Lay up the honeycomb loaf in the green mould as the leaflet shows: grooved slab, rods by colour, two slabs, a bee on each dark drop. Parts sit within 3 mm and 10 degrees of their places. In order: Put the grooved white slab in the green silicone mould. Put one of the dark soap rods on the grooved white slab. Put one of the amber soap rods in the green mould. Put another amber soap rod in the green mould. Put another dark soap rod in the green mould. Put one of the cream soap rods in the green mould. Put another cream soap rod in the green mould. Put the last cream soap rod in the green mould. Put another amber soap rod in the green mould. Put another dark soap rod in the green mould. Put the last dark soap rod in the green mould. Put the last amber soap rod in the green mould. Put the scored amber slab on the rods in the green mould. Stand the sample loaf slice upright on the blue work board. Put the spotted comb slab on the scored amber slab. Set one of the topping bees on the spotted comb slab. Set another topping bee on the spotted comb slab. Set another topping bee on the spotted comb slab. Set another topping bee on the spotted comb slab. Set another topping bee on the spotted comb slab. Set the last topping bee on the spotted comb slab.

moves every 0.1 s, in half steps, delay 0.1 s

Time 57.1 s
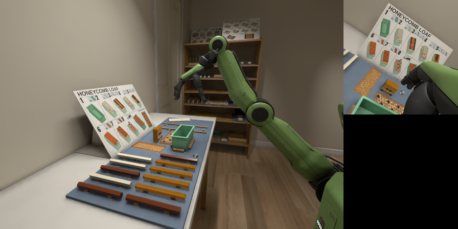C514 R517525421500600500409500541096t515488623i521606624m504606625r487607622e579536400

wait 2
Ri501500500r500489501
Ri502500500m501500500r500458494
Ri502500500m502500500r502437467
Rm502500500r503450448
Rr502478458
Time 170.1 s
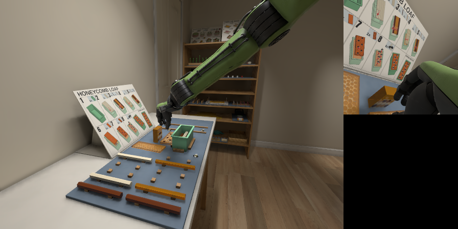C514 R489555421500594534449470581019t515530625i524564626m506564625r490541566e559471366

R466520437487548523500
R468520434487548523500
R470520430485550520500
R471520428486550516500
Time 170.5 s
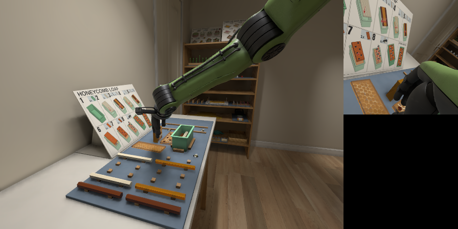C514 R482560407495597525486474596019t515530625i524564626m506564625r490541566e552481356

R471518426486548514500
R475514428486544512500
R481510439489536509500
R486506454493526505500
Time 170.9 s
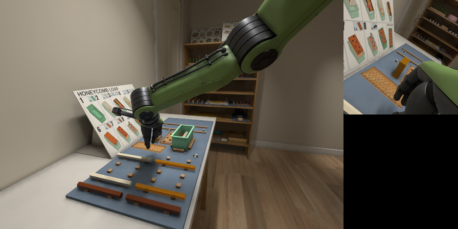C514 R477563391492598517522485596019t515530625i524564626m506564625r490541566e542487345

R493502475496514503500
hold
hold
hold
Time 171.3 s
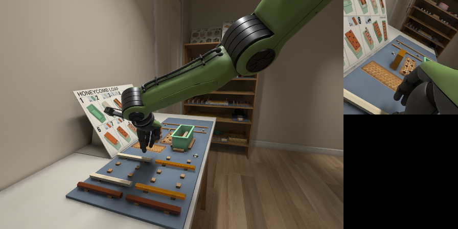C514 R475564387491598515531488594019t515530625i524564626m506564625r490541566e538488341

R500514504496500500500
R497530506494502501500
R498538504492502503500
R500536502492500503500
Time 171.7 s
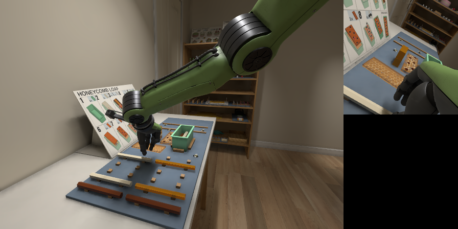C514 R475568387491599512532492594019t515530625i524564626m506564625r490541566e535487339

R502530502494500503500
R502522502496500503500
R500516500496500503500
R500514500496500501500
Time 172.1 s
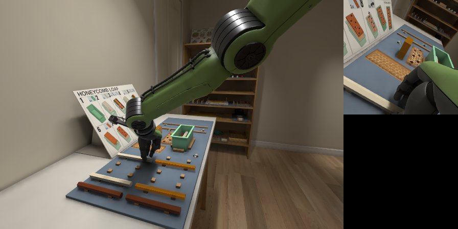C514 R475574388489599507532497595019t515530625i524564626m506564625r490541566e530487335

R500510500498500502500
R500508500498500502500
hold
R500502500
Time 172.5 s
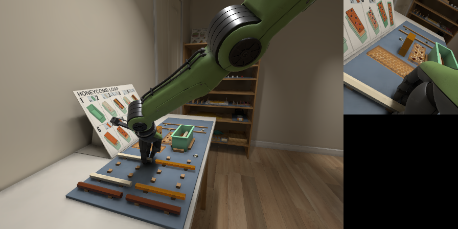C514 R475576388487599504532500595019t515530625i524564626m506564625r490541566e528486333

hold
hold
Rt500505500i500495500m500496500
Rt500506500i500494500m500495500
Rt500506500i500494500m500495500
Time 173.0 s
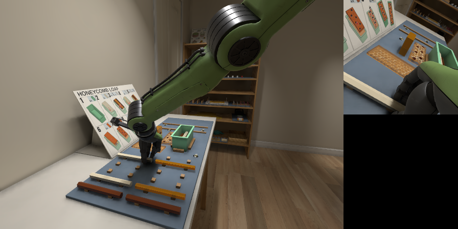C514 R475576388487599504532500595015t515532625i524562626m506562625r490541566e527485333

Rt500501500i500494500m500495500
Rt500504499i499497499m500498499
Rt501510497i499496498m500497498r500500499
R500500498t502516495i498495497m500496497r500500497
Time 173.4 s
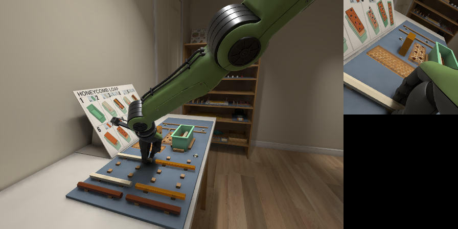C514 R475576388487599504532500595011t515533625i524558626m506559626r490541566e527485333

Ri499494498
R500498500i499492497m500494497r500500497
R500490500504500499500t501513496r500500497
R500480500506500497500
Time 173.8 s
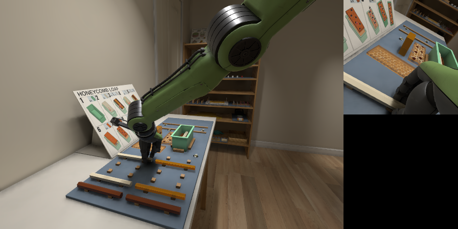C514 R475576388487599505532500595009t515535624i524559626m507559625r490541562e527486333

R501470504509498495500r500500497
R504460517513494496500
R510458546516482498500i498493498r500501497
R519460573520468499500
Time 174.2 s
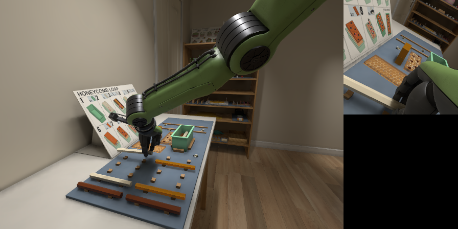C514 R476569390490599512528491595009t515535625i524558625m507559625r490541559e534487338

R526464586520456499500
R528470584519450496500m499494498r500501499
R531474578517448496500
R533476571513446494500
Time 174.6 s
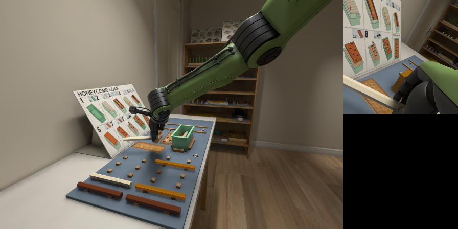C514 R481562409486597522496477597009t515535625i524559626m507559625r490542557e547483352

R536478565511446491500
R538476563507448489500
R545474562504448486500
R547474556500448484500
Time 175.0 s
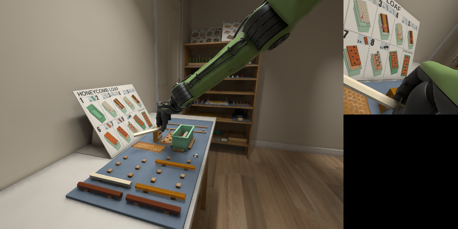C514 R488557423484596523458472586009t515535625i524559626m506559625r490542556e558474364

R552472553498448484500
R559470548494450481500
R565466542492450481500
R570462537492450481500
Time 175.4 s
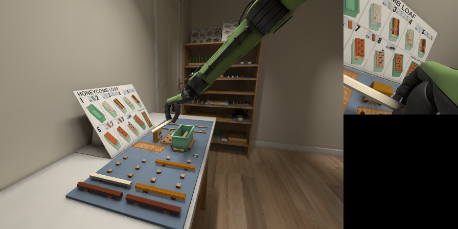C514 R502550435491598515422484561009t515535625i524559626m506559625r490542556e563460372

R571458529492454481500
R570456519492458483500t502514496r500501499
R561462512492468485500
R546470506493478489500
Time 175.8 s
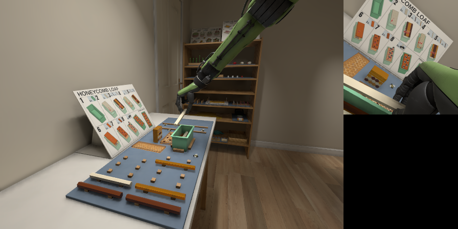C514 R515542440499600509407496537009t515535625i524559626m506559625r490543556e564456374

R524484501497488496500
hold
hold
hold
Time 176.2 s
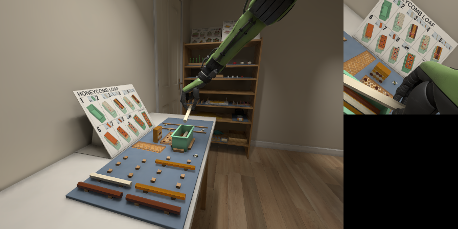C514 R520540440501600507405499530009t515535625i524559626m506559625r490543555e565455375

hold
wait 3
R500504498e500504500
R500518498e500518500
R500532500e500532500
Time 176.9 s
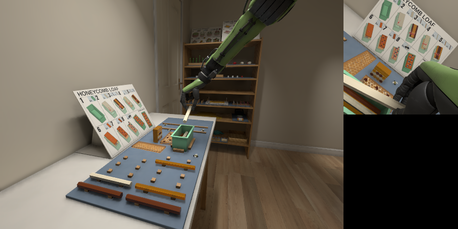C514 R520540440501600507405499530009t515535625i524559626m506559625r490543555e565455375

R500536502e498538502
R500530502e498532502
Re500518500
hold
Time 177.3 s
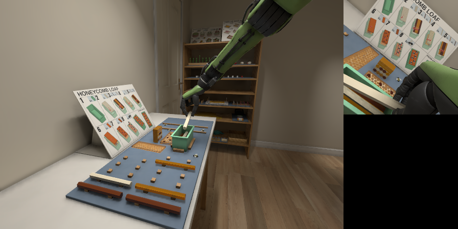C514 R520548440501600507405499530009t515535625i524559626m506559625r490543555e565462375

hold
hold
hold
R499520494504500497500
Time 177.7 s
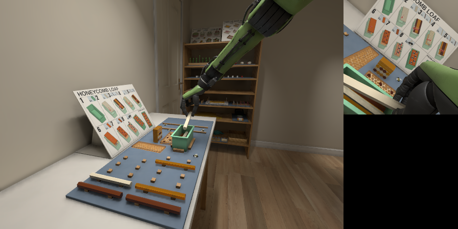C514 R520547440501600507405499530009t515535625i524559626m506559625r490543555e565462375

R498536488509502495500
R498538488513502494500
R497532492513500496500
R497528492513498496500
